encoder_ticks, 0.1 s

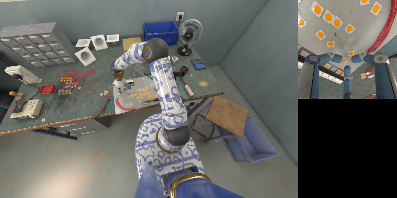R joints -4 48 32 94 -24 43 -57, 505 257 795, -2 13 -99, -19 97 13, 25, tips 0 -22 132, 17 10 132, -17 10 132. Torso joints 474. Base. Camera 4 137 1481, 48 -11 -87, -22 -98 0
2005,2589,2417,3121,1774,2537,1399,25,0,-22,132,17,10,132,-17,10,132,474,0,0,2048

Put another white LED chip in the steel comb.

2028,2594,2462,3155,1707,2565,1217,21,0,-21,132,16,10,132,-16,10,132,474,0,0,2048
